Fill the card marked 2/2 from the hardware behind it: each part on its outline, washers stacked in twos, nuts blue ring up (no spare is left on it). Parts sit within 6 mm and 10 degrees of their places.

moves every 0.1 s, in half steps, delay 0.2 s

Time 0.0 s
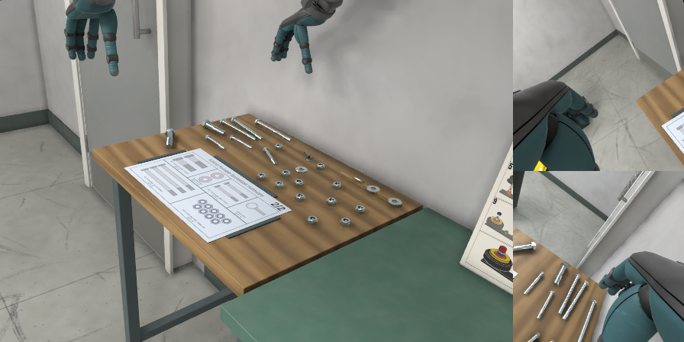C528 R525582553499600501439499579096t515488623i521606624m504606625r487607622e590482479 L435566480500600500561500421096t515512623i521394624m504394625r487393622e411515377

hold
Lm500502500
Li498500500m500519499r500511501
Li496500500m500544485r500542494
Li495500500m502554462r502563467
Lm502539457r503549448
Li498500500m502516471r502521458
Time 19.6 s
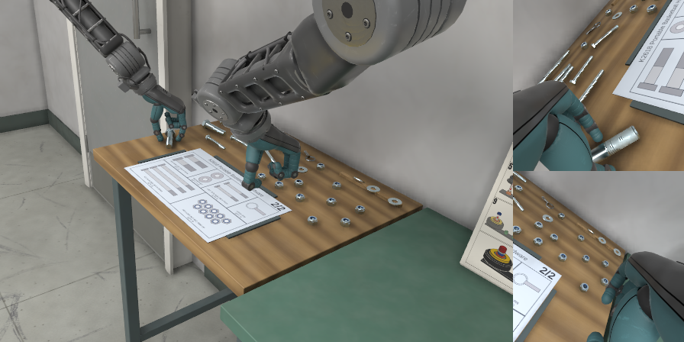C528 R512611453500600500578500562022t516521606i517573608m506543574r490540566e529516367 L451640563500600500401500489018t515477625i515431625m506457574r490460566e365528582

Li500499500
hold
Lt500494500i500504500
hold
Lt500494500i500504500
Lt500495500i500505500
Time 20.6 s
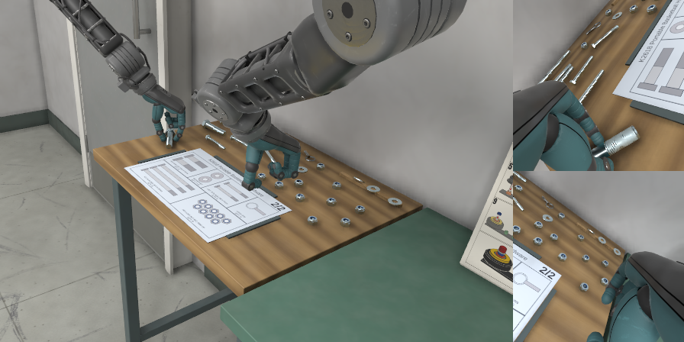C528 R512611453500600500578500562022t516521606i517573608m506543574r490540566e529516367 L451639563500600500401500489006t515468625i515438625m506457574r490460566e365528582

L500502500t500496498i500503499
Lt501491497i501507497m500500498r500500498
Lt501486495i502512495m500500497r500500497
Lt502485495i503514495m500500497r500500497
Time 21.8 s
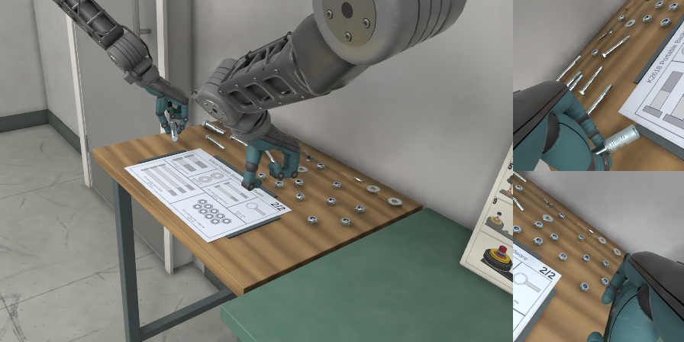C528 R512611453500600500578500562022t516521606i517573608m506543574r490540566e529516367 L456632556500600500404500473002t515465624i516440625m506456567r490459558e364531579

L543502443500466500500m500499498r500499499e523568448
L543502445500466500500
L539500449500470500500
L531500455500474500500
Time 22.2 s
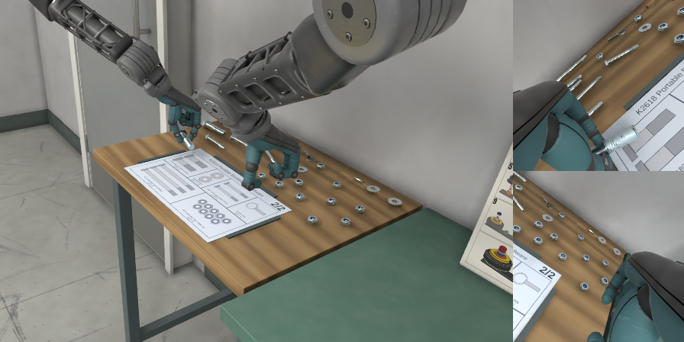C528 R512611453500600500578500562022t516521606i517573608m506543574r490540566e529516367 L465632544500600499414499449002t515465624i516440625m507455564r490458556e369546568

L521502472500482500500
L510500488
hold
hold
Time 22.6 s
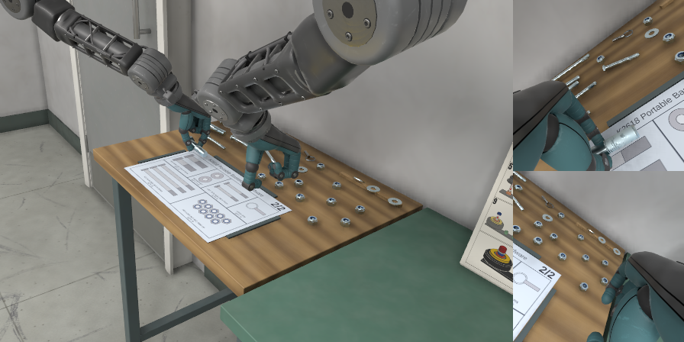C528 R512611453500600500578500562022t516521606i517573608m506543574r490540566e529516367 L470632537500600499422499438002t515465624i516440625m507455564r490458556e372553559

hold
L502514500
L500526500
L500530498
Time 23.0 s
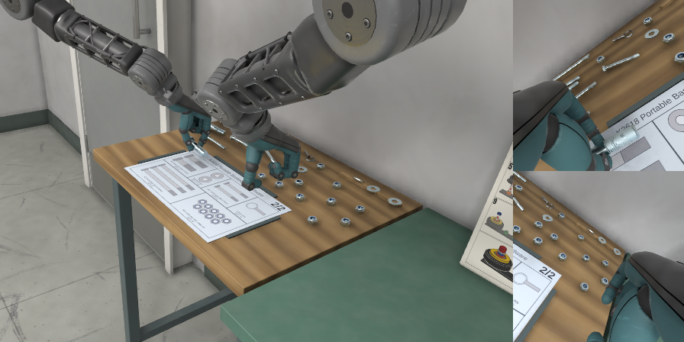C528 R512611453500600500578500562022t516521606i517573608m506543574r490540566e529516367 L470634537500600499421499438002t515465624i516440625m507455564r490458556e373553559

L500524498
L500514500
hold
hold
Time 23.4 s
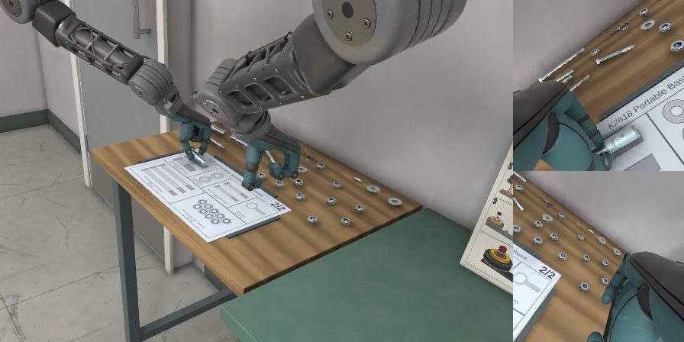C528 R512611453500600500578500562022t516521606i517573608m506543574r490540566e529516367 L470639537500600499421499438002t515465624i516440625m507455564r490458556e373555557

hold
Lt501493498i501507498
Lt500501500i500501500
L500496500t500502500i500498500
L500492500t500504500i500496500
L500482502i500496500
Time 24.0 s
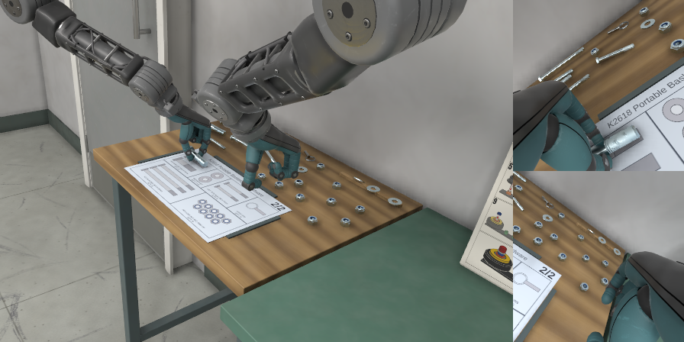C528 R512611453500600500578500562022t516521606i517573608m506543574r490540566e529516367 L470639537500600499421499438005t515467624i515439625m507455564r490458556e373555557

L500470506t500503500m500500501e496490516
L503460528500498500500t500502500m500501505r500501505e495484528
L505460556500494500500t500502500m500501504r500502506e495478534
L506476582500490500500m500502505r500502506e497474538
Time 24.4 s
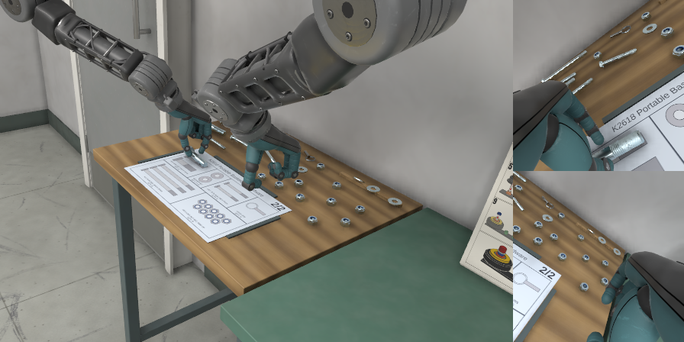C528 R512611453500600500578500562022t516521606i517573608m506543574r490540566e529516367 L470634538500600499421499438010t515470624i516435625m507455564r490458556e372552560

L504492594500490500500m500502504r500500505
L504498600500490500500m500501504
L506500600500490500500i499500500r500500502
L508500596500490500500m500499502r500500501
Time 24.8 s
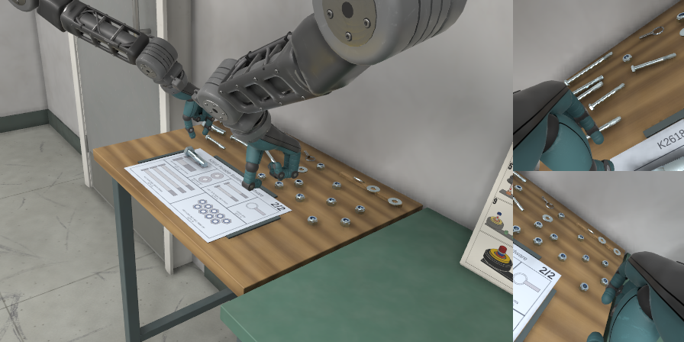C528 R512611453500600500578500562022t516521606i517573608m506543574r490540566e529516367 L471629558500600499426499432010t515472624i516435625m507458571r490460565e372547568

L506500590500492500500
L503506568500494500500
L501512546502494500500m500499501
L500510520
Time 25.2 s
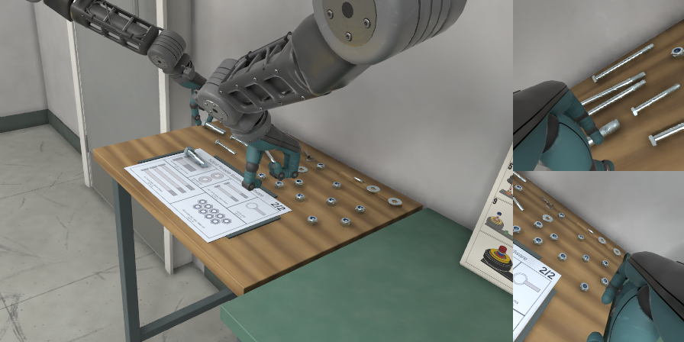C528 R512611453500600500578500562022t516521606i517573608m506543574r490540566e529516367 L473630576500600499430499428011t515472624i515434626m507457573r490460566e373543573

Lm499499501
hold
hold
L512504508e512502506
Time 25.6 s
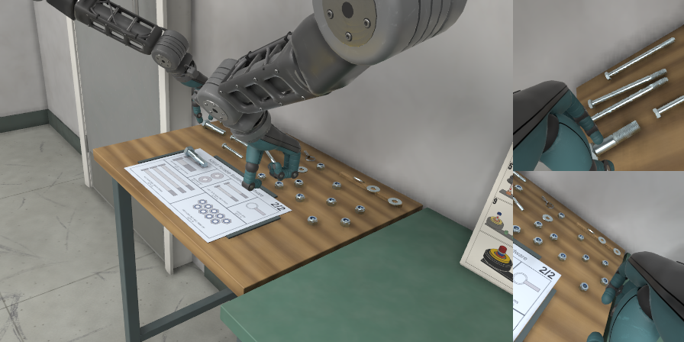C528 R512611453500600500578500562022t516521606i517573608m506543574r490540566e529516367 L473631580500600500432500427011t515472624i515434626m506457574r490460566e373544573

L522510518
L526524520
L520538514
L510536508
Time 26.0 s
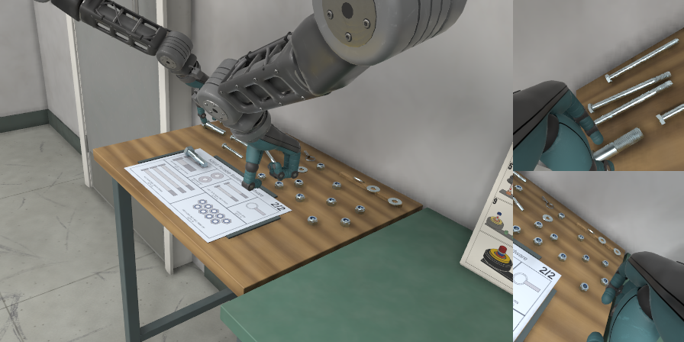C528 R512611453500600500578500562022t516521606i517573608m506543574r490540566e529516367 L477634583500600500432500427011t515472624i515434626m506456574r490460566e377545574

L504526504
L500514502500500500500
hold
Li500499500
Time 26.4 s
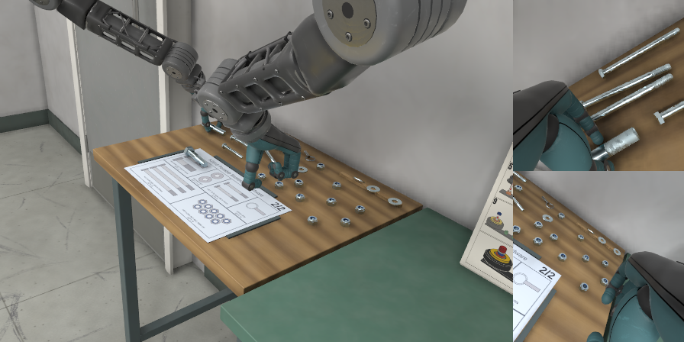C528 R512611453500600500578500562022t516521606i517573608m506543574r490540566e529516367 L478639584500600500432500427011t515472624i515435625m506456574r490460566e380548572

hold
Lt500495500i500505500
Li500504500
Li500505500
Lt500502500i501506500
Li501506500
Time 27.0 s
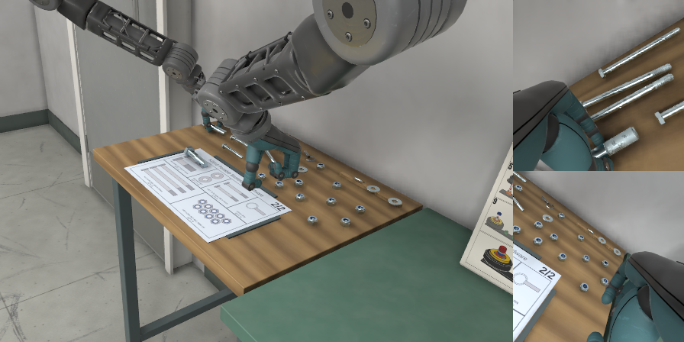C528 R512611453500600500578500562022t516521606i517573608m506543574r490540566e529516367 L478639584500600500432500427006t515468624i515438626m506456574r490460566e380548572

Li501507500
Lt501496499i501505498
Lt501490498i501509496m500500498r500500499
Lt501485496i502513494m501500497r500500497
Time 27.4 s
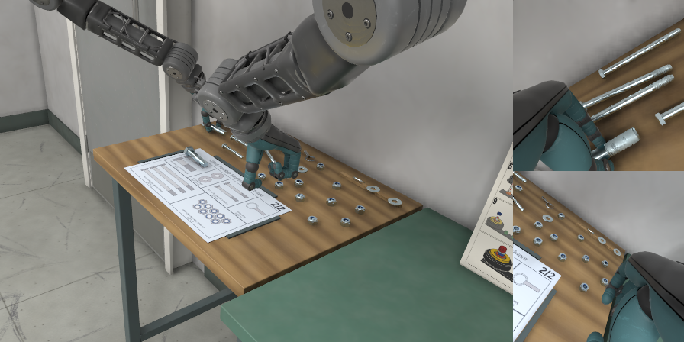C528 R512611453500600500578500562022t516521606i517573608m506543574r490540566e529516367 L478639584500600500432500427006t515471624i516443626m506456574r490460566e380548572

Lt501485496i502513495
Lm500500497r500500497
L500488500m500500497r500500497
L498472496m500500497
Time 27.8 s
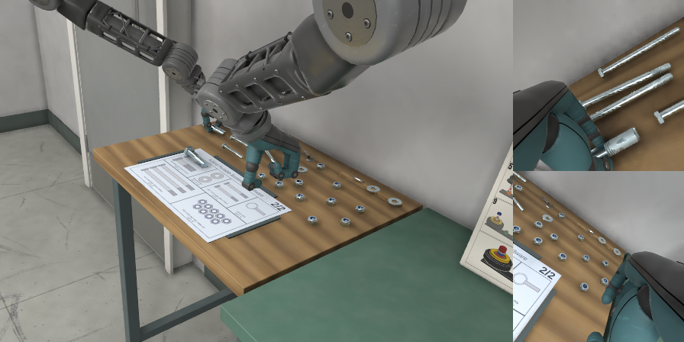C528 R512611453500600500578500562022t516521606i517573608m506543574r490540566e529516367 L478640584500600500432500427004t515468624i516443625m507456571r490460562e380548572

L496452482500502500500m500500497r500500497
L491444462500504500500
L483462432500506500500m500500497r500499497e476488500
L474486408500508500500e478500486
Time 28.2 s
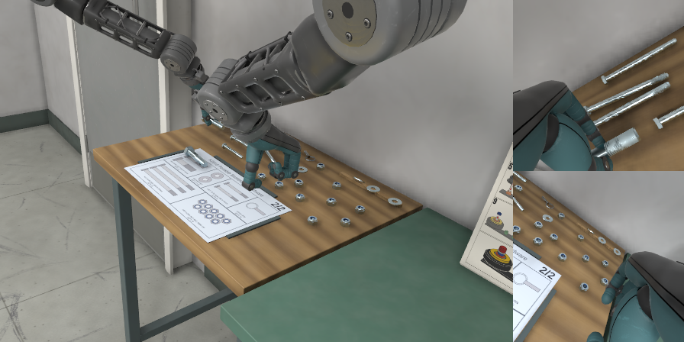C528 R512611453500600500578500562022t516521606i517573608m506543574r490540566e529516367 L477631580500600500431500428004t515468624i516443625m506456567r490459559e376545573

L474498396500508500500m500500497r500499498e480510474
L474500396500508500500
L474500398500508500500
L472502399500508500500m500499499r500499499
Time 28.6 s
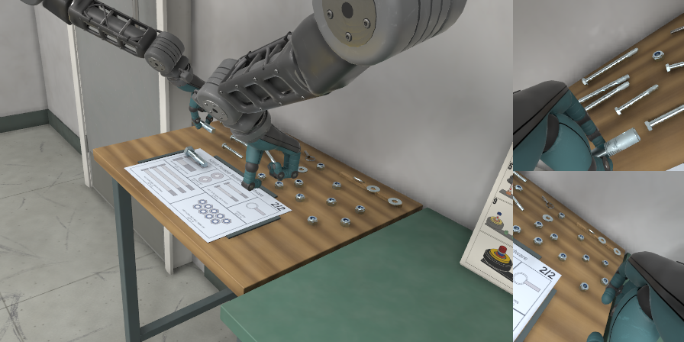C528 R512611453500600500578500562022t516521606i517573608m506543574r490540566e529516367 L472629559500600500427500432004t515468624i516443625m507456564r490458556e372547569

L472502399500508500500
L476502406500508500500
L483512430498506500500e498512474
L489520458498504500500
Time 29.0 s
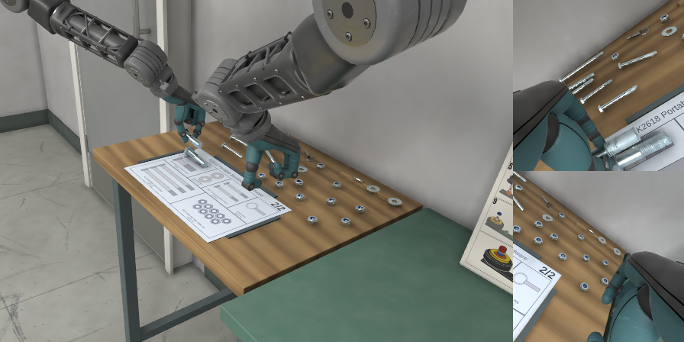C528 R512611453500600500578500562022t516521606i517573608m506543574r490540566e529516367 L466629537500600500423500437004t515468624i516443625m507455563r490457555e368550560

L496514484
hold
hold
hold
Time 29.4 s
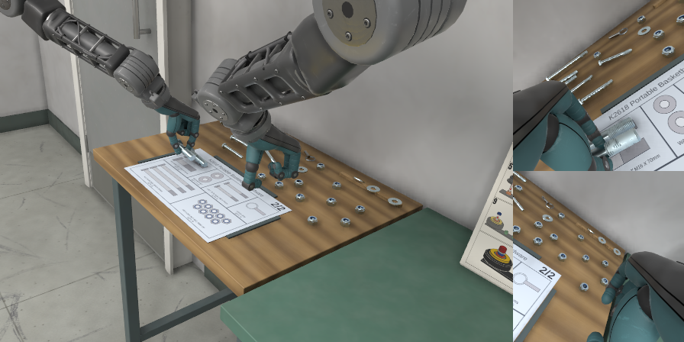C528 R512611453500600500578500562022t516521606i517573608m506543574r490540566e529516367 L464632531500600499422500438004t515468624i516443625m507455563r490457555e368552558

L500498500
hold
L500508500
L502520502
L504528502
L502528502
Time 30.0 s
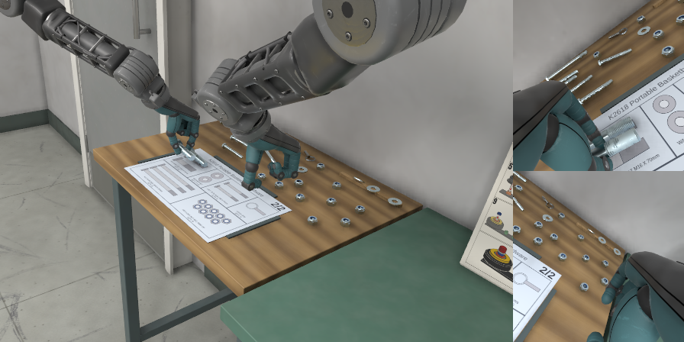C528 R512611453500600500578500562022t516521606i517573608m506543574r490540566e529516367 L464633531500600499422500438004t515468624i516443625m507455563r490457555e369552557

L500520500
L500508500
hold
hold
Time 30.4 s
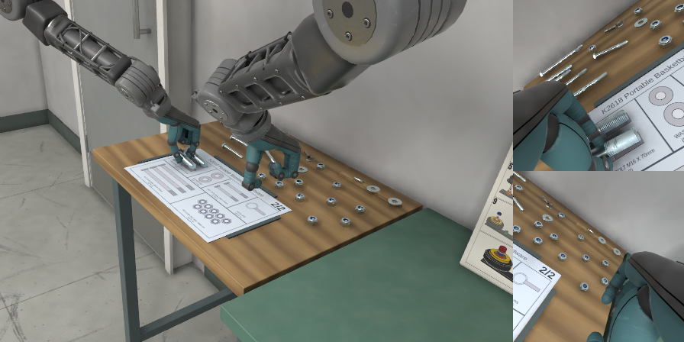C528 R512611453500600500578500562022t516521606i517573608m506543574r490540566e529516367 L464639532500600499422500438004t515468624i516443625m507455563r490457555e370553556

Lt501493498i501506498
Lt500501500i500501500
L498496498t500502500i500498500
L498494498t500504500i500496500
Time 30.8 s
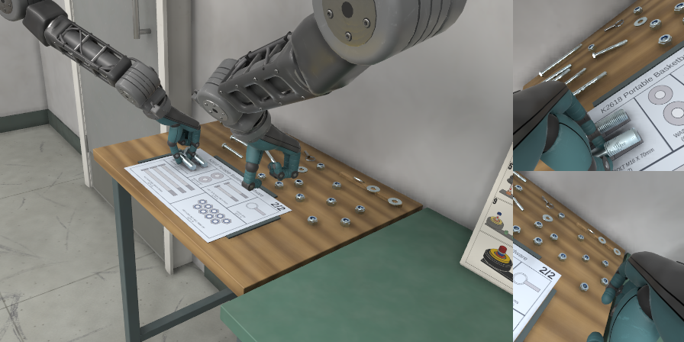C528 R512611453500600500578500562022t516521606i517573608m506543574r490540566e529516367 L465639532500600499422500438006t514469624i516442625m507455563r490457555e370553556

L498480498
L500468504t500501500
L513462528t500499500i499498500m500500501r500500501
L527464558i499497500m500502504r500501505e511486538
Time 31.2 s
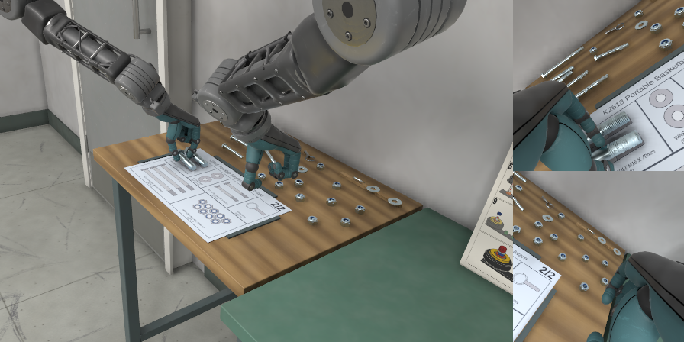C528 R512611453500600500578500562022t516521606i517573608m506543574r490540566e529516367 L464634532500600499422500438011t514473624i516438625m507455563r490457555e369552557

L539476579500498500500m500503505r500502507e521488544
L544490589m500500505r500502507e525490540
L544500591500498500500t501500500m500500504r500501505e529490535
L546500593500498500500
